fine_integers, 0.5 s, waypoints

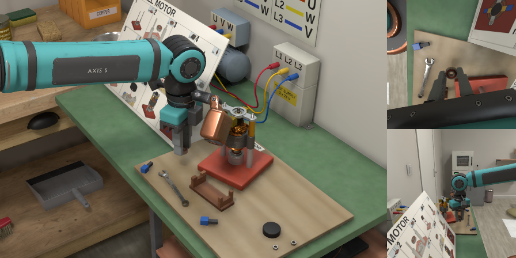R 584 35 69, 0 -1 -100, 81 58 0, 24. Camera 175 -961 853, 33 76 -56, 92 -40 0
58364,3456,6860,14322,27938,-85,2357

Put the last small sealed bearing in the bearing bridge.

63024,1049,19315,12352,28852,-85,43
